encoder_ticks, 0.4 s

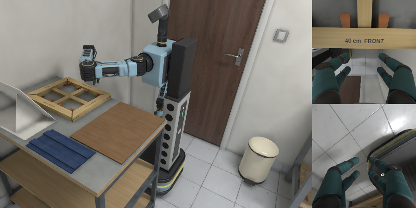R joints 22 32 -118 57 -162 20 130, 149 -281 373, 0 0 -100, -83 56 0, 20, tips 19 -18 131, 19 18 131, -19 18 131, -19 -18 131. L joints 87 55 -86 107 -91 92 51, 461 222 899, -1 0 -100, 100 -1 -1, 65, tips 19 40 131, 19 -40 131, -19 -40 131, -19 40 131. Torso joints 631. Base. Camera -586 1259 1634, 38 -76 -53, -87 -49 8
2300,2416,710,2701,204,2277,3530,20,19,-18,131,19,18,131,-19,18,131,-19,-18,131,3035,2672,1071,3264,1010,3096,2632,65,19,40,131,19,-40,131,-19,-40,131,-19,40,131,631,0,0,2048

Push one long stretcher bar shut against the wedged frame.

2299,2416,711,2701,204,2277,3530,20,19,-18,131,19,18,132,-19,18,132,-19,-18,132,3011,2686,1060,3273,984,3064,2620,65,19,41,131,19,-41,131,-19,-41,131,-19,41,131,631,0,0,2048
